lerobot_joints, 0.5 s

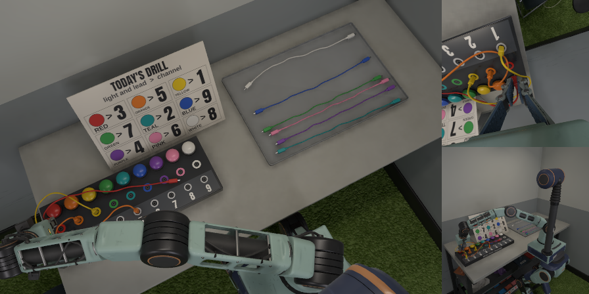R joints -55 61 18 51 -44 64 83, 458 591 106, 43 -1 -90, 4 100 1, 11. Torso joints 281. Base. Camera 88 214 1178, 31 -15 -94, -45 -89 -1
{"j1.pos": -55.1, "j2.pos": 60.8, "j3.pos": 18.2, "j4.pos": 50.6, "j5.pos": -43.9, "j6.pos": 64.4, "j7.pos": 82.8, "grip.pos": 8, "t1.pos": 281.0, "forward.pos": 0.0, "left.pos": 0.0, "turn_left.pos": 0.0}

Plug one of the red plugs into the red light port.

{"j1.pos": -54.7, "j2.pos": 57.8, "j3.pos": 16.9, "j4.pos": 60.0, "j5.pos": -44.7, "j6.pos": 59.1, "j7.pos": 87.2, "grip.pos": 0, "t1.pos": 281.0, "forward.pos": 0.0, "left.pos": 0.0, "turn_left.pos": 0.0}
